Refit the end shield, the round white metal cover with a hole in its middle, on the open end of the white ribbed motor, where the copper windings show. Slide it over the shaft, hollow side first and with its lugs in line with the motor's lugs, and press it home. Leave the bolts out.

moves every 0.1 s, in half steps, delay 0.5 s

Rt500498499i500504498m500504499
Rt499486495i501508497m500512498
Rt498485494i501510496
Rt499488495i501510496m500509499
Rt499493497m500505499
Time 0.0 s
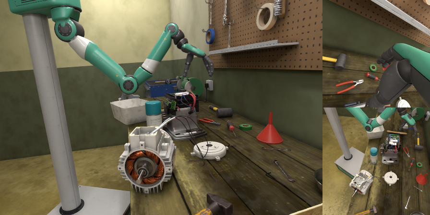C512 R547520523500600500596500473119t521486652i530630654m506630655

Rt500496498
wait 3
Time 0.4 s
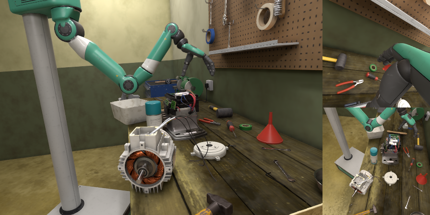C512 R547520523500600500596500473119t520477648i531638650m506641653

hold
R498502487
R496506469
R493512449503500499500
R490514433504500499500
R486514414504500499500
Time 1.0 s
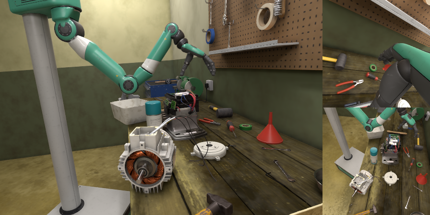C512 R547520523500600500596500473119t520471646i531641649m506645652

R486516404505500498500
R485520399505500498500
R484520397504500499500
R483524398504500499500
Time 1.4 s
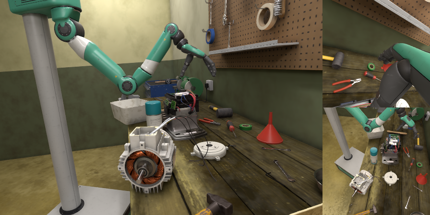C512 R546521517500600501596500473119t520471646i531641649m506645652

R483530400505502498500
R483536405505502498500
R485542405503500497500
R484548407504500495500
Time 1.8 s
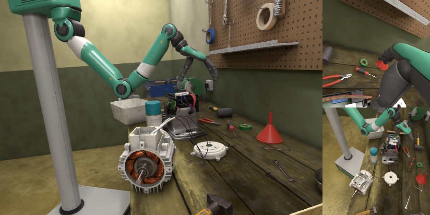C512 R543525497502600505596500474119t520471646i531641649m506645652

R484552409506502496500
R487556412506502496500
R488560415504502495500
R489562418504502495500
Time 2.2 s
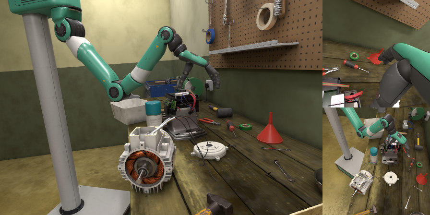C512 R539531475503600509596500473119t520471646i531641649m506645652

R492562421504502495500
R495562432504502495500
R496558446501502496500
R501552462501502496500
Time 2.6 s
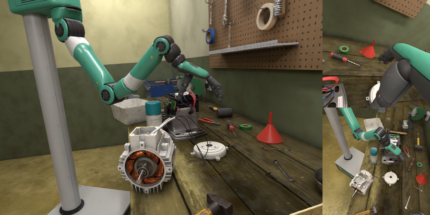C512 R536543455506599513596498473119t520471646i531641649m506645652

R504544476
R506534489
R504522495498502499500
R501512498
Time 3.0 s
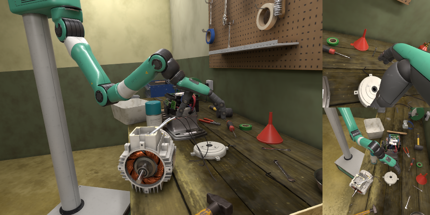C512 R535557438509598517596496472119t520471646i531641649m506645652

hold
hold
R502498501
R502500501
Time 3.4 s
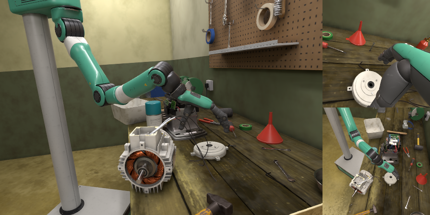C512 R535567432511598518596495471119t520471646i531641649m506645652

R506510500
R511524498
R516538497
R520548499
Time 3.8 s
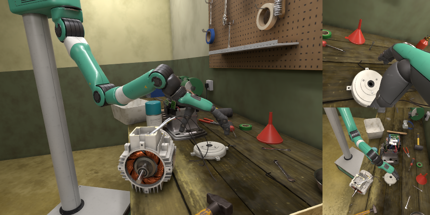C512 R535568431511598517595495470119t520471646i531641649m506645652

R517548500
R511542498
R505536498
R500530500
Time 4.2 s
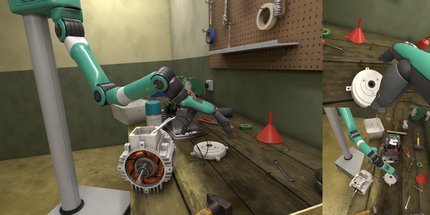C512 R537572431511598517595495470119t520471646i531641649m506645652

R499522502
R500514500
hold
R500502500
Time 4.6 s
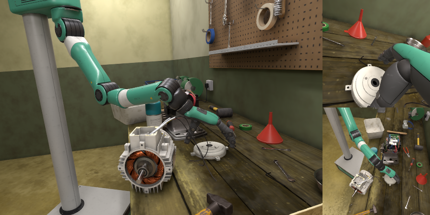C512 R540582431510598518595495470119t520471646i531641649m506645652

hold
hold
Rt500506503i499490504m500489502
Rt502519508i499491504m500485504
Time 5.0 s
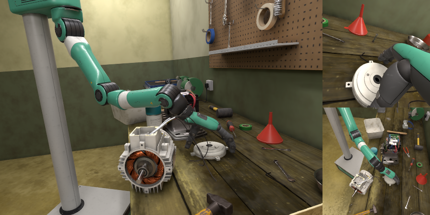C512 R540587431511598517595495470119t520471646i531641649m506645652

Rt503517506i500486506m499485504
Rt504527507i501485504m499485502
Rt504530505i501485504m499485501
Rt501529505i502485504m500485501
Rt498529505m500485501
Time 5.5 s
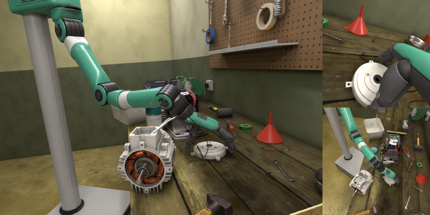C512 R540587431511598517595495470119t520474647i530635651m506639653

Rt497530504
Rt498531504m499485501
hold
hold
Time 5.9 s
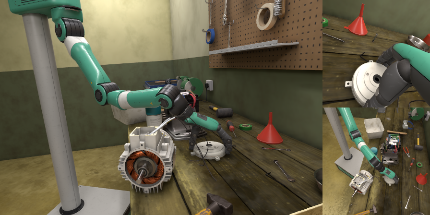C512 R540587431511598517595495470119t524488652i531629654m505627656

R499494502500494500500
R496488505500488500500
R495484507498482499500
R495486509500476500500
R493488513502470501500
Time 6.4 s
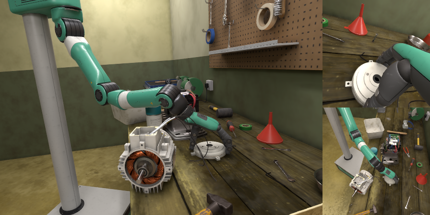C512 R540587431511598518595495470119t523489653i532629654m505627656

R491490514502466501500
R491492514499464502500
R491496514501462503500
R491496514501464503500
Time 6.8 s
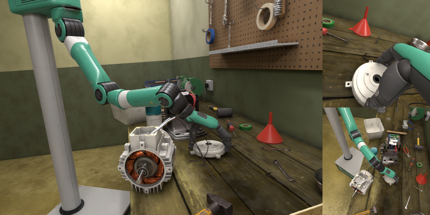C512 R540585432509598518597495478119t523489653i532629654m505628656

R491498514501464503500
R492502516501464503500
R493504514502468501500
R492504512501472503500
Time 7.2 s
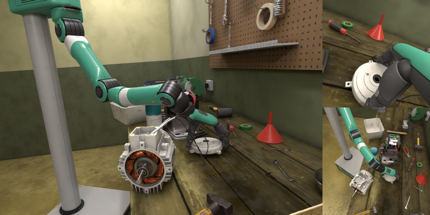C512 R538583435503598519600496503119t523489653i532629654m504628656

R494506511499474502500
R497506509500478500500
R495508507500484500500
R497508503499490502500
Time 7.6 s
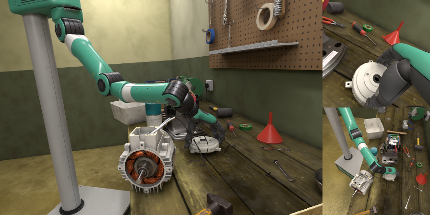C512 R536584438496598520595497531119t523489653i532629654m504628656

R499508504501494503500
R499504502500496500500
hold
R498500499500500500500
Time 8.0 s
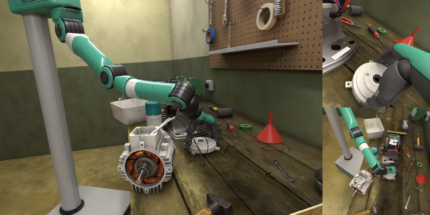C512 R534586441492598519587498550119t523489653i532629654m504628656

hold
hold
Rt496497499i501508497m500510499
Rt494483493m500514497
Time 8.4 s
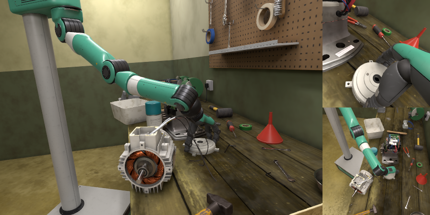C512 R533587441490598518584498555119t523489653i532629654m504628656

Rt494481491i502506497m500515496
Rt496480490i501506497m500511497
Ri499502499m501501500
Rt500498499i498500500m501497501
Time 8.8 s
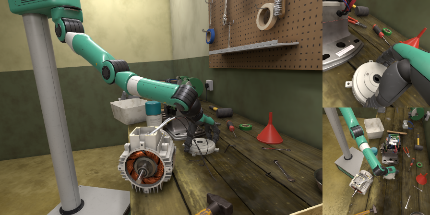C512 R533587441490598518584498555119t523489653i532629654m505628656

Rt501502502i497497501m501495501
Rt501503502i498499500
Rt500502501i499499500
Ri500498501
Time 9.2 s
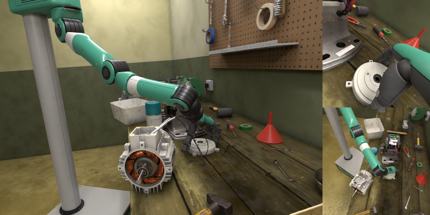C512 R533587441490598518584498555119t516468643i534638650m504644653

hold
Rt500501501
Ri500501500
R500496500502504501500
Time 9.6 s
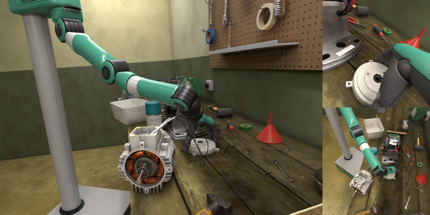C512 R533587441490598518584498555119t517471645i531636650m505639654

R500490500506508502500t500497498i500503499
R500484500509514503500
R500476500512520502500t500498499
R498470499516526504500t500501501
R496464501518528502500
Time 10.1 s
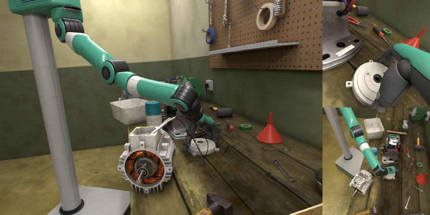C512 R533587441490598518584498555119t517474646i531635652m505639654

R496460501518530502500t500499500
R491460501518530502500
R490460503517530500500
R490460503518532498500
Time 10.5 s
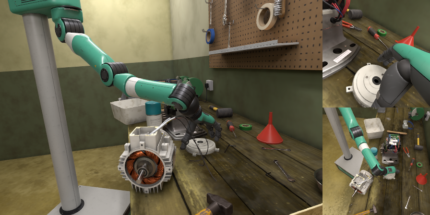C512 R533584442491596526589496545119t517471645i531637651m505639654

R490460503520532499500
R490464503520530499500
R490466505518530496500
R490470505518530496500
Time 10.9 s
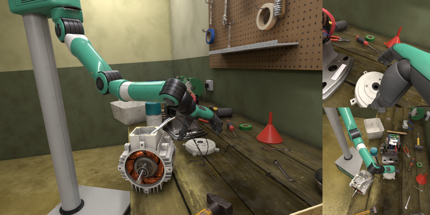C512 R533576442495592538596494526119t517475647i531637651m505639654

R490474503518530496500
R493480502519530494500
R493486502520528492500
R493492502518528492500
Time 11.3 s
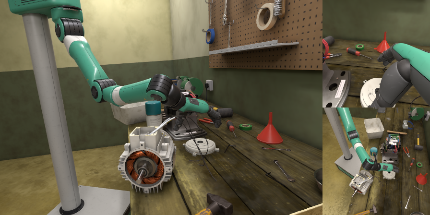C512 R531566443508585551600491499119t517472646i531637651m505639654

R495500502518528492500
R497508501519528490500
R501518498519528490500
R503528499519528488500
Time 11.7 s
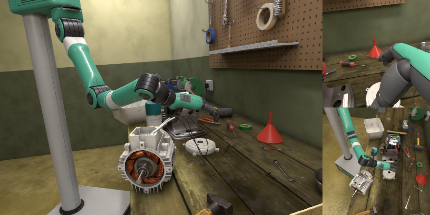C512 R529559444525577559596489474119t517471645i531637651m505639654

R504538499520526486500
R507546498518526485500
R510550495515522486500
R510552497514518486500
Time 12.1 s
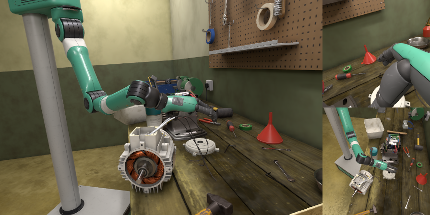C512 R529559445543566561587488452119t517471645i531637651m505639654

R510550497513516488500
R507544498510514491500
R505532498506510494500
R505522498504506495500
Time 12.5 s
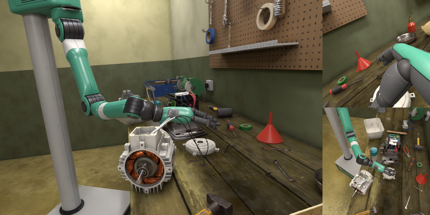C512 R531566444561552560574489434119t517471645i531637651m505639654

R503510499
hold
R500500500
hold
